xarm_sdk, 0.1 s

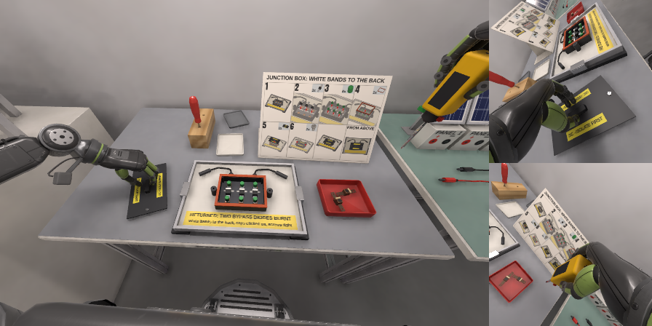R 455 -378 331, 0 0 -100, 94 34 0, 36, tips 16 21 124, 21 72 126, 4 72 125, -13 66 121, -28 67 109. L 405 346 21, 2 -3 -100, -36 93 -3, 23, tips 15 -28 125, 24 -66 125, 7 -66 126, -10 -40 66, -21 -39 59. Base. Head 4 48. Camera 100 5 480, 66 4 -75, 7 -100 0
right.set_servo_cartesian([454.6, -377.7, 331.0, -179.8, -0.1, 109.9])
right.set_gripper_position(318)
right.move_thumb(16.3, 20.7, 124.3)
right.move_index(21.3, 71.5, 125.8)
right.move_middle(4.1, 71.9, 125.4)
right.move_ring(-12.7, 66.4, 121.3)
right.move_little(-27.7, 67.3, 109.4)
left.set_servo_cartesian([404.7, 345.6, 21.4, -178.3, 0.4, -158.6])
left.set_gripper_position(206)
left.move_thumb(15.0, -27.6, 124.6)
left.move_index(23.9, -66.2, 125.3)
left.move_middle(6.8, -65.6, 125.6)
left.move_ring(-9.9, -40.3, 65.7)
left.move_little(-21.4, -38.7, 59.2)
base.move(0.0, 0.0, 0.0)
head.move(3.7, 48.3)

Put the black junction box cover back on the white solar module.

right.set_servo_cartesian([454.4, -377.4, 332.1, -179.8, -0.1, 109.9])
right.set_gripper_position(185)
right.move_thumb(16.7, 54.7, 112.3)
right.move_index(20.8, 52.0, 120.2)
right.move_middle(3.7, 60.7, 122.0)
right.move_ring(-12.3, 62.1, 120.6)
right.move_little(-27.6, 67.2, 109.4)
left.set_servo_cartesian([403.6, 345.5, 11.4, -178.3, 0.4, -158.6])
left.set_gripper_position(212)
left.move_thumb(15.1, -27.1, 124.5)
left.move_index(23.9, -66.6, 125.3)
left.move_middle(6.8, -65.9, 125.6)
left.move_ring(-10.0, -40.2, 65.3)
left.move_little(-20.7, -39.0, 58.4)
base.move(0.1, 0.2, 0.0)
head.move(3.9, 48.3)
